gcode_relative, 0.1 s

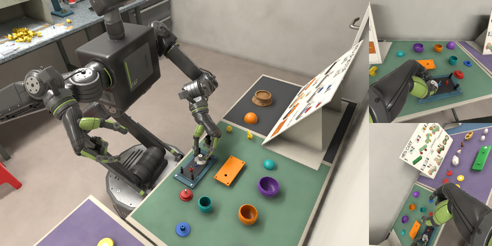R 359 -425 258, 79 44 -43, 25 -87 -43, 35, tips 15 10 125, 15 76 126, 6 44 74, -10 40 66, -21 39 59. L 460 -198 40, -4 -68 -74, -100 7 -1, 10, tips 15 -30 125, 15 -64 126, 6 -45 68, -10 -41 61, -21 -40 55. Camera 709 -695 683, -39 64 -67, 88 47 -6

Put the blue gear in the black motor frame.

T1 G91 G1 X6.2 Y-1.6 Z-10.6 A-1.7 B1.1 C0.5 S22.4
T1 M100 (thumb) 0.0 3.1 0.0
T1 M100 (index) 0.0 -2.0 0.0
T2 G91 G1 X0.6 Y1.1 Z12.0 A0.0 B0.0 C0.0 S9.1
T2 M100 (middle) 0.0 2.5 2.5
T2 M100 (little) 0.5 1.1 1.4
